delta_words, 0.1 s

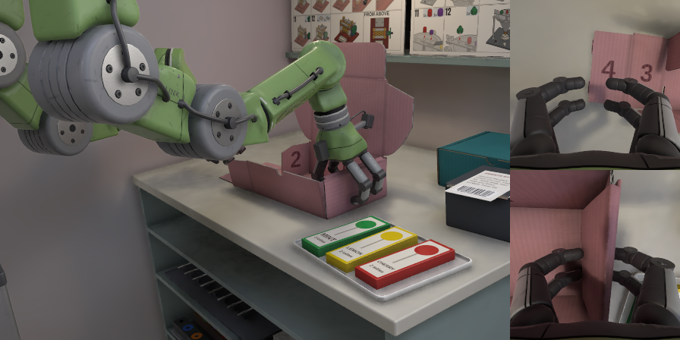R 140 377 987, 18 98 7, 61 -6 -79, 27, tips 18 -22 130, 18 21 130, -18 20 131, -18 -27 131. L -103 351 1264, 37 91 20, 62 -9 -78, 26, tips 18 21 131, 18 -21 131, -18 -22 131, -18 21 131. Base. Camera 1273, -3 29 96, 99 12 0

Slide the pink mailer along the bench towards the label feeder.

R left 8 down 4 near 5 tipnear 5 cw 1 tipleft 7 close 1t500501500i500501500m500500500r500506500 L left 3 down 23 near 2 tipaway 2 cw 1 tipright 1 open 1t500500500i500500500m500500501r500499500 B500500500
